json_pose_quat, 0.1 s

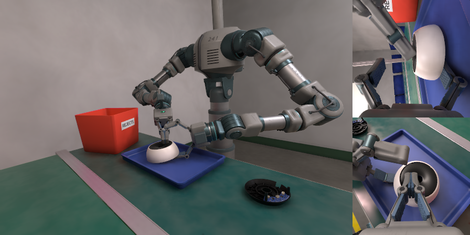R 448 146 67, 42 71 -57, 85 -52 -1, 0. L 449 172 62, 76 -62 -20, -15 14 -98, 96. Camera 768 681 264, -56 -80 -19, -81 58 -6
{"right": {"position": [0.448, 0.146, 0.067], "rotation": [0.232, -0.772, -0.432, -0.404], "gripper": 0.000}, "left": {"position": [0.449, 0.172, 0.062], "rotation": [0.274, -0.329, 0.702, -0.569], "gripper": 0.096}}

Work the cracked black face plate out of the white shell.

{"right": {"position": [0.456, 0.146, 0.049], "rotation": [0.220, -0.782, -0.432, -0.393]}, "left": {"position": [0.450, 0.171, 0.065], "rotation": [0.272, -0.332, 0.704, -0.567]}}
